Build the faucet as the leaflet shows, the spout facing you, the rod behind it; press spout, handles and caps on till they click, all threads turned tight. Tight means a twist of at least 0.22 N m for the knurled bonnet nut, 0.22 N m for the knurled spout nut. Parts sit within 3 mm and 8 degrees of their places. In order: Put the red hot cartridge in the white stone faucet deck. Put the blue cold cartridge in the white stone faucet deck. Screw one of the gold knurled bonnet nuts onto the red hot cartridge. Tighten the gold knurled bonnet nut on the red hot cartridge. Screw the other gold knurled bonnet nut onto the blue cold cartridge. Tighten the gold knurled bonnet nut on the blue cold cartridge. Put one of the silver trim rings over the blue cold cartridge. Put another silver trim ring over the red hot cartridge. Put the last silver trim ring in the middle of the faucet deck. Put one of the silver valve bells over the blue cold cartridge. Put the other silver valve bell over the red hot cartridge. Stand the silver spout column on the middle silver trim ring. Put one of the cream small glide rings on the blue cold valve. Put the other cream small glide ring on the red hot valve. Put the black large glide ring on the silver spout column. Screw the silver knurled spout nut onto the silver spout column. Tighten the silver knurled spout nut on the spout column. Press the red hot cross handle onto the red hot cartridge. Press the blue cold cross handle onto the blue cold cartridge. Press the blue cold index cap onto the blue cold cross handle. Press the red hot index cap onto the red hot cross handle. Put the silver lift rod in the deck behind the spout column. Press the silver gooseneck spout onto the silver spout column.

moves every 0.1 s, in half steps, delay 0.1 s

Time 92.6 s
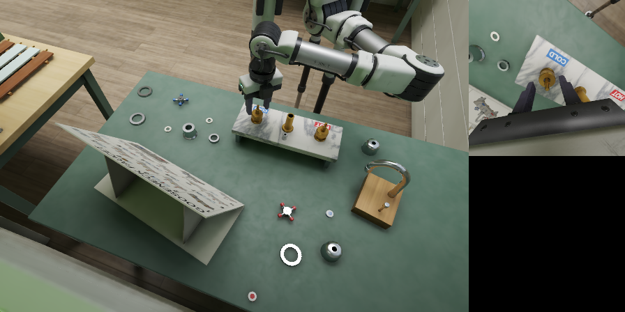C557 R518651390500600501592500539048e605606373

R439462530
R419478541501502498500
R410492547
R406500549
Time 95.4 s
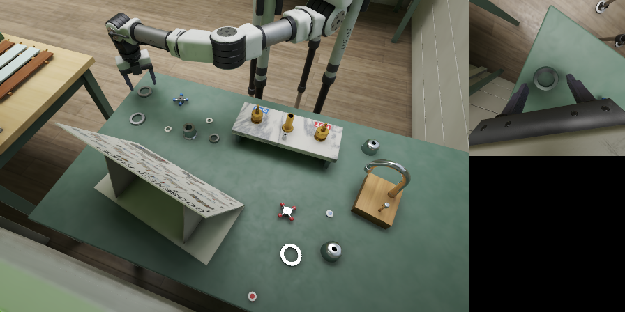C557 R413676442500600500593500536076e495610406

R500514497
R498526496
R498530496
R500526497500500500460
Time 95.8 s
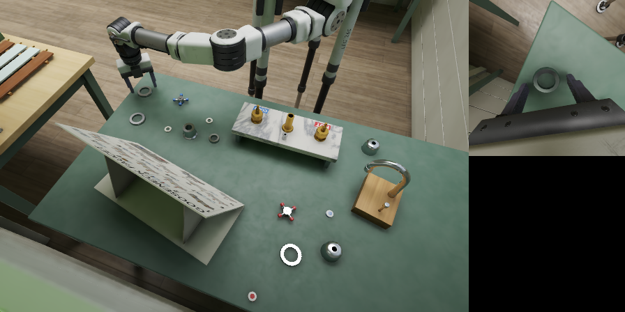C557 R413679441500600500593500536076e495611406

R501516498500500500460
R500506500500502500460
R500500500
R500500500500500500460
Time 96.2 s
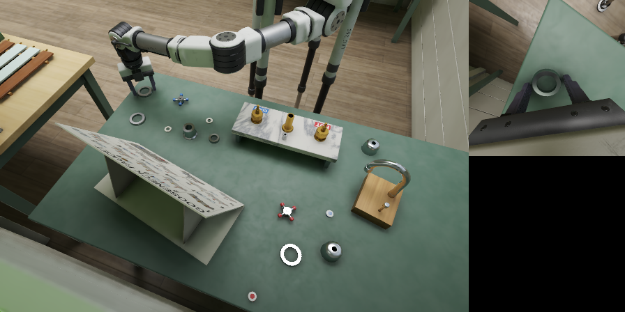C557 R413682441500600500593500535058e495613406

R500500500500500500490
R500500500500500500490
R500500500500500500490
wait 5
R504478498
R512454494
R532438483
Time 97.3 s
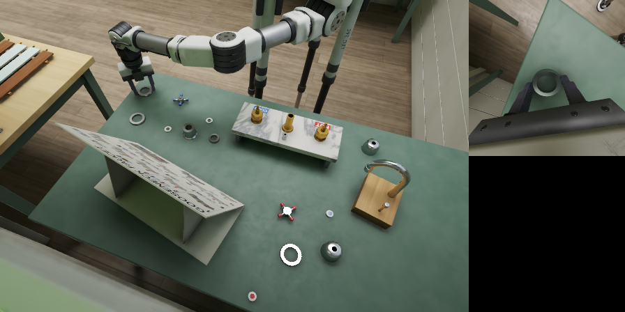C557 R413681441500600500593500536057e496612405

R555432471
R574436462
R585444457e569472431
R589450455
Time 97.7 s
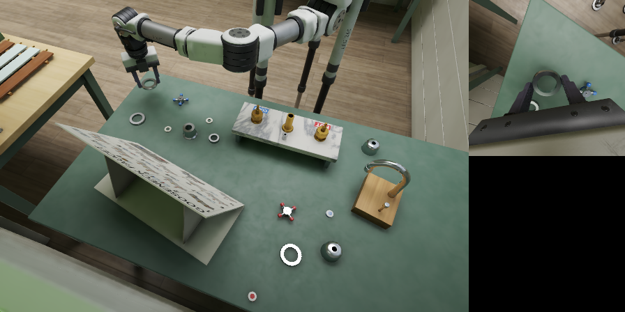C557 R424667435499600500593500536057e505604395

R590454453
R591458455
R592460453
R594462451
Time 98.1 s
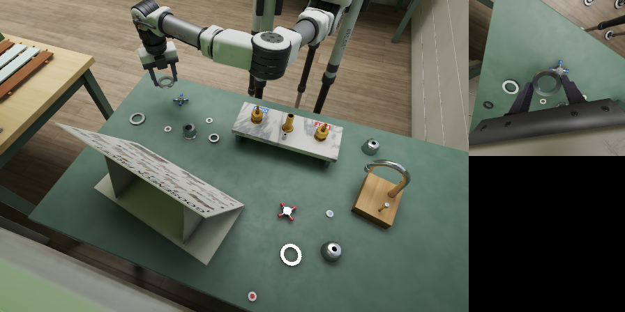C557 R443657426500600500593500536057e522598381

R595466452500500500500
R595468452
R594470451
R596472451
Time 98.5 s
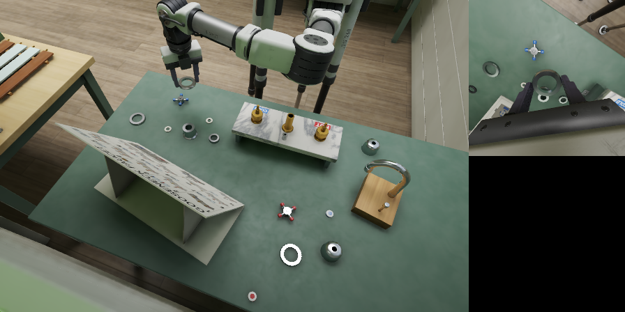C557 R464650416499600500593501536057e543594372

R596474451
R596478451
R598480449
R599484450
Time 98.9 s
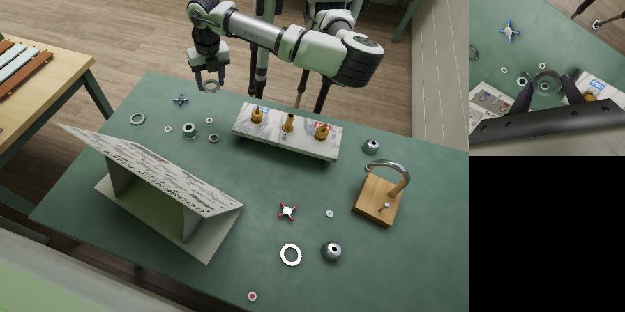C557 R485644406499600500593500536057e567592369

R599488450
R598496449
R594506451500498497500
R577522461
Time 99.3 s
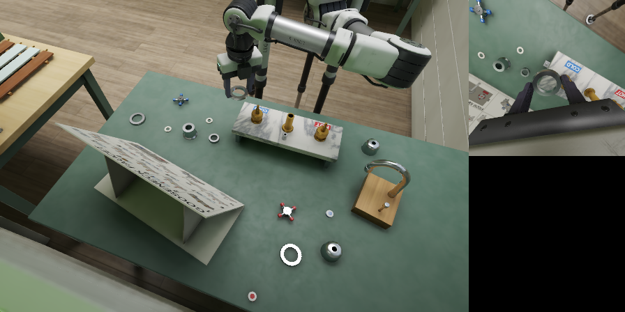C557 R506642395499600501593500536057e592595371

R554536472
R529544484
R509542494
R500526500
